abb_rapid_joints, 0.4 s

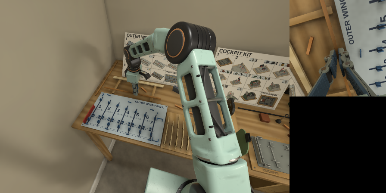R joints -23 54 23 76 -23 54 140, 515 356 905, 0 0 -100, -100 -1 0, 7. Torso joints 405. Base. Head 15 51. Camera -6 155 1537, 61 17 -77, 27 -96 0
MoveAbsJ [-22.9,54.3,22.5,75.8,-22.7,54.4,139.7], vmax, fine, tool0;
g_MoveTo 6.7;
Set_torso [405.5];
Set_base [0.0,0.0,0.0];
Set_head [15.4,50.6];

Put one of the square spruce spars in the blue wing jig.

MoveAbsJ [-23.8,47.5,22.6,85.2,-21.3,51.9,142.6], vmax, fine, tool0;
g_MoveTo 0.0;
